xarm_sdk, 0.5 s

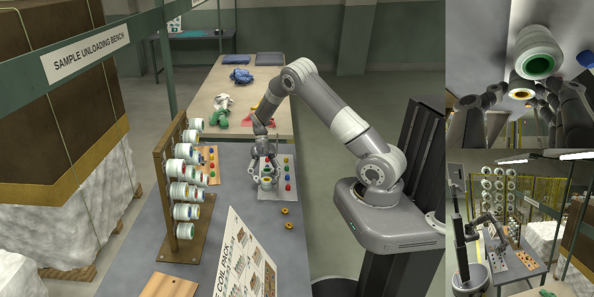R 334 -378 58, 0 51 -86, -100 6 3, 51, tips 0 -34 175, 30 29 177, 0 40 179, -30 29 178. Base. Camera 591 766 902, -5 -87 -50, -99 9 -5
arm.set_servo_cartesian([334.1, -377.6, 57.7, 177.7, 30.7, -94.4])
arm.set_gripper_position(286)
arm.move_thumb(0.0, -34.3, 175.3)
arm.move_index(30.3, 28.7, 176.9)
arm.move_middle(0.0, 40.2, 178.9)
arm.move_ring(-30.3, 28.7, 177.6)
base.move(0.0, 0.0, 0.0)

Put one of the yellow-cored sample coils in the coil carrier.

arm.set_servo_cartesian([333.7, -377.2, 91.8, 178.8, 31.0, -92.9])
arm.set_gripper_position(391)
arm.move_thumb(0.0, -45.8, 175.3)
arm.move_index(30.3, 43.4, 178.0)
arm.move_middle(0.0, 48.5, 177.9)
arm.move_ring(-30.3, 44.2, 177.7)
base.move(0.2, 0.0, 0.0)
